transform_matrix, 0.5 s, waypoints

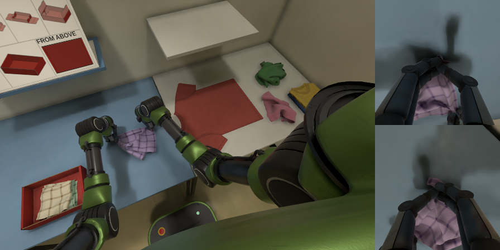R 613 -34 17, 0 0 -100, -83 -56 0, 0, tips 0 -7 145, 12 4 147, -12 3 146. L 618 146 16, 0 0 -100, 89 -45 0, 0, tips 0 8 144, 12 -2 146, -12 0 146. Base. Camera 94 -27 842, 46 -21 -86, -41 -91 0
right matrix: 0.559 -0.829 0.004 0.613 -0.829 -0.559 -0.001 -0.034 0.003 -0.003 -1.000 0.017; gripper: 0.000; thumb: 0.000 -0.007 0.145; index: 0.012 0.004 0.147; middle: -0.012 0.003 0.146
left matrix: 0.450 0.893 -0.003 0.618 0.893 -0.450 -0.001 0.146 -0.002 -0.002 -1.000 0.016; gripper: 0.000; thumb: 0.000 0.008 0.144; index: 0.012 -0.002 0.146; middle: -0.012 0.000 0.146
base: 0.000 0.000 0.000

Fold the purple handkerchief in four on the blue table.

right matrix: 0.558 -0.830 -0.002 0.613 -0.830 -0.558 -0.005 -0.034 0.003 0.004 -1.000 0.042; thumb: 0.000 0.020 0.129; index: 0.012 -0.016 0.135; middle: -0.012 -0.016 0.135
left matrix: 0.450 0.893 -0.010 0.618 0.893 -0.450 0.009 0.146 0.003 -0.013 -1.000 0.041; thumb: 0.000 -0.017 0.131; index: 0.012 0.016 0.136; middle: -0.012 0.017 0.136
